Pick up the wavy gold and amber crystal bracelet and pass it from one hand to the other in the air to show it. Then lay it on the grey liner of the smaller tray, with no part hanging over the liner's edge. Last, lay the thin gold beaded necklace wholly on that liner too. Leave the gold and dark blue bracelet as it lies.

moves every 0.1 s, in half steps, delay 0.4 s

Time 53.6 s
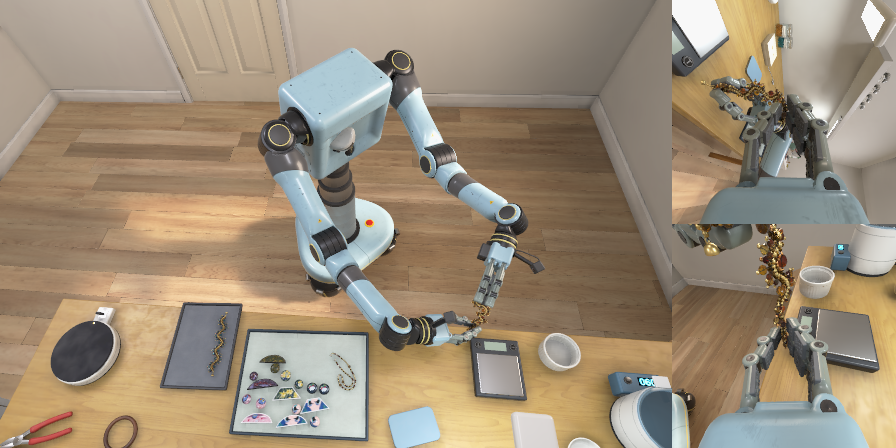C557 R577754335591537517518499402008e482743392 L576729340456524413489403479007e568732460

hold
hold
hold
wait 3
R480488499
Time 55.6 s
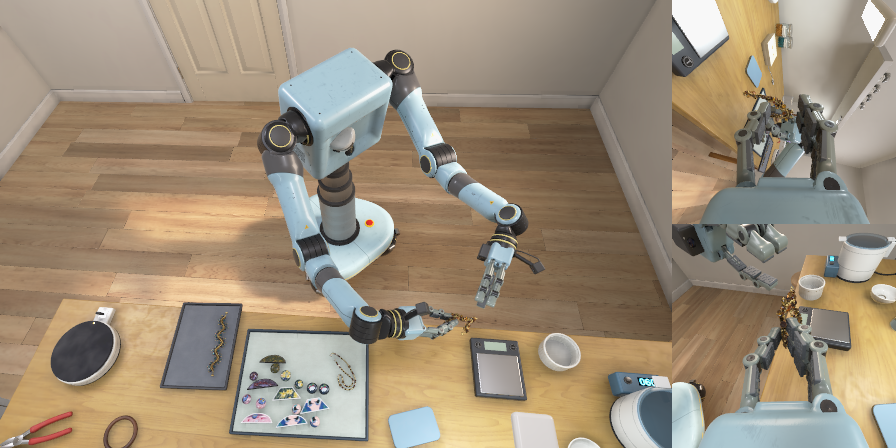C557 R559738334591537517518499402007e469747389 L576729340456524413489403479036e568732460

R478498489487502508500 L529494560500500498500
R458500476472504516500 L534494576502500498503
R440500464461504522500 L531500588506498497500
R429500460457504525500 L531504597508494497506
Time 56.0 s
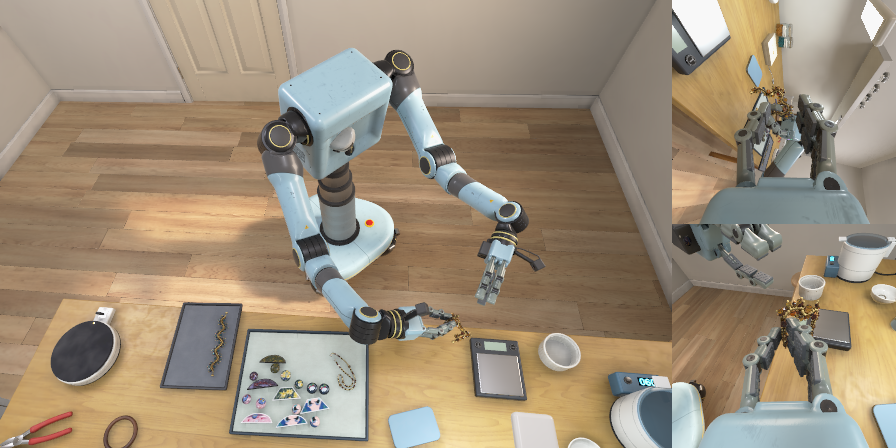C557 R559739334591537517518499402007e469746389 L577728343456524413489403478036e568734461

R425500457453506527500 L529508601510492497500
R423502457454506529500 L527510603510494497504
R421500459456504529500 L529510603510494497500
R419500461456504531500 L529510603512494496500
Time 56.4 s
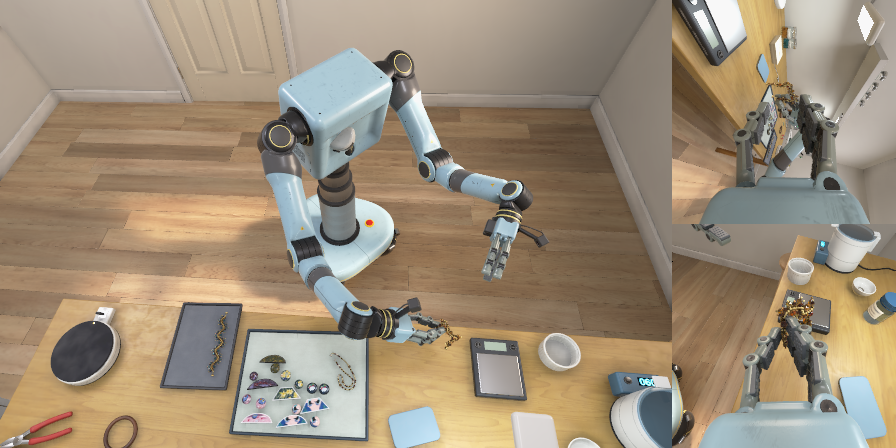C557 R549739328586551504517480404007e465746387 L585728359459527413488404476041e569746468

R415496462456506533500 L526510595512494496500
R416492464457506535500 L525508583510494497504
R414484468459506534500 L518506564508496497500
R413478471459506534500 L510504543
